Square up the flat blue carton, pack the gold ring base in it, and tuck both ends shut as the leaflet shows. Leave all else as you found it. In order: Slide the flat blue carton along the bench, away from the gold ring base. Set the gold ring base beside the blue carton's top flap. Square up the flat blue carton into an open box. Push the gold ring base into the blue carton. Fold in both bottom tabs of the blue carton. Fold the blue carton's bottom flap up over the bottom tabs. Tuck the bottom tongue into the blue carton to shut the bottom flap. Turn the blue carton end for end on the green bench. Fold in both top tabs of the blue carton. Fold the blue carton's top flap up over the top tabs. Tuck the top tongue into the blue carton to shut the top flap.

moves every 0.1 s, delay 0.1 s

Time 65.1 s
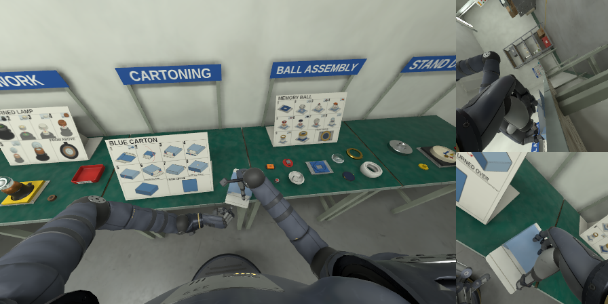C549 R514664336501599487485513598067t515488623i515597626m506543574r490540566l479539559e568631259 L502674314563513576423505563000t521456580i518452624m506457575r490460566l478461560e406603284 E494550

hold
hold
hold
Ri501495501
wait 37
R500507494 L500498498
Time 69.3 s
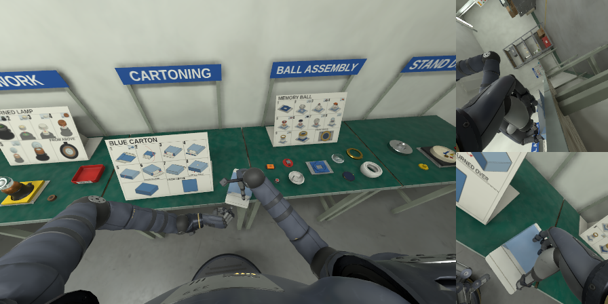C549 R514664336502599487485513598067t515488623i515597626m506543574r490540566l479539559e568631259 L502674314563513576423505563000t521456580i518452624m506457575r490460566l478461560e406603284 E494550

R500507491 L500495495499499500500
R499507489496500499500 L503493494498498501500
R498506489 L507492493498498501500
R498503490 L511494494499498500500
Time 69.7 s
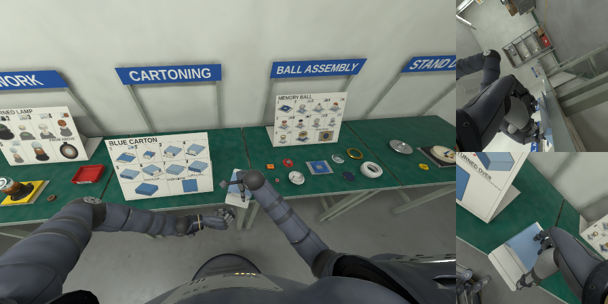C549 R513664334502599487486513598069t515488623i515601625m506543574r490540566l479539559e569632258 L502672312562515577422505562000t521456580i518452624m506457575r490460566l478461560e404603283 E494550

R499499493 L513497496499497500500
R500494496 L515498497
R501490499498499500500i501495501 L515498498498498501500
R503491503500493500500i499507499 L513498497498498501500
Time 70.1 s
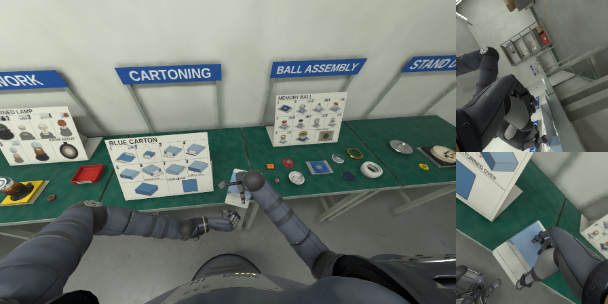C549 R513661331502599485485515598065t515488623i516592627m506543574r490540566l479539559e568632257 L509671310559517579419506559000t521456580i518452624m506457575r490460566l478461560e405605281 E494550

R505496506502487501500i499512498 L511498497498498500500
R506498508503484501500i499511497 L508499499499498500500
R507498508503484502500 L506500499499498500500
R507498508503484502500i500503499 L503500499
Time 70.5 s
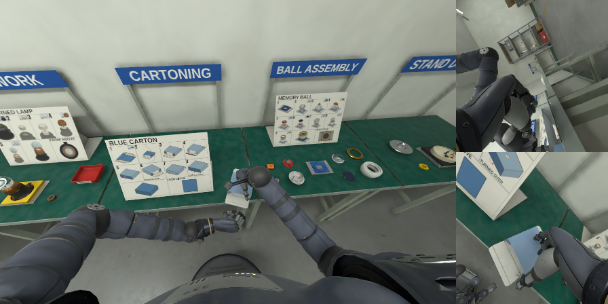C549 R515660334504599488467512594070t515488623i515602625m506543574r490540566l479539559e573630260 L512670310556519580418507556000t521456580i518452624m506457575r490460566l478461560e406607280 E494550

R507499508503484501500 L501499500
R505499507503484501500
R504499505503485502500
R502500502502491501500
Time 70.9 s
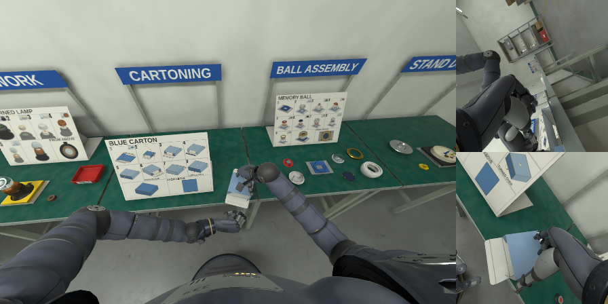C549 R517660337504600494446508584071t515488623i515605624m506543574r490540566l479539559e581627263 L513670309556519581417507556000t521456580i518452624m506457575r490460566l478461560e406608279 E494550

R501500500
hold
R500500500500500500500
hold
